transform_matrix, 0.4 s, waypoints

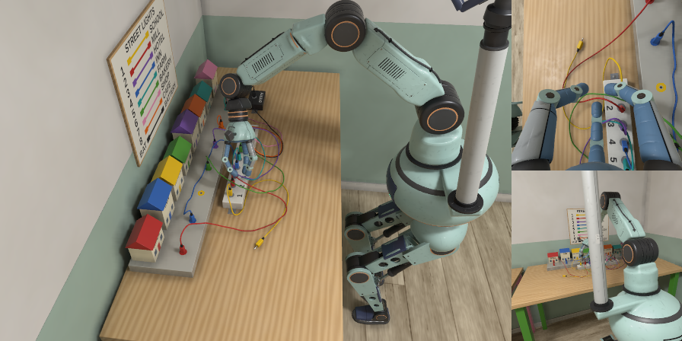R 513 157 892, -13 56 -82, 77 -47 -44, 28, tips 0 -23 147, 19 11 147, -19 11 147. Base. Camera 331 1077 1790, 11 -71 -69, -99 -13 -2
matrix: 0.628 0.767 -0.131 0.513 0.688 -0.468 0.555 0.157 0.365 -0.439 -0.821 0.892; gripper: 0.028; thumb: 0.000 -0.023 0.147; index: 0.019 0.011 0.147; middle: -0.019 0.011 0.147
base: 0.000 0.000 0.000

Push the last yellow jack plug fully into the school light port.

matrix: 0.873 0.486 -0.034 0.479 0.373 -0.621 0.690 0.183 0.314 -0.615 -0.723 0.890; gripper: 0.029
